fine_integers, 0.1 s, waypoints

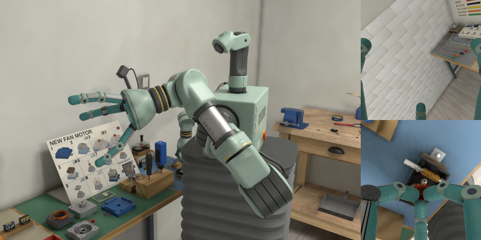R 351 -363 61, 0 0 -100, -96 27 0, 7, tips 0 -11 131, 11 6 132, -9 5 131. L 205 619 565, 74 60 -29, 63 -77 0, 142, tips 0 82 147, 71 -41 147, -71 -41 147. Base. Camera -250 1225 793, 35 -89 -28, -93 -37 0
35081,-36272,6101,-18917,25042,-2,710,0,-1138,13148,1069,628,13163,-944,538,13132,20484,61896,56466,-21175,-7543,-15661,14210,0,8196,14659,7108,-4104,14653,-7108,-4107,14653,0,0,0

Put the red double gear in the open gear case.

34614,-36374,4994,-18854,25033,-205,0,0,-362,12651,-35,-63,12360,41,12,12339,20475,61950,56436,-21166,-7538,-15674,14210,0,8202,14656,7110,-4105,14652,-7109,-4108,14652,6,-27,-2
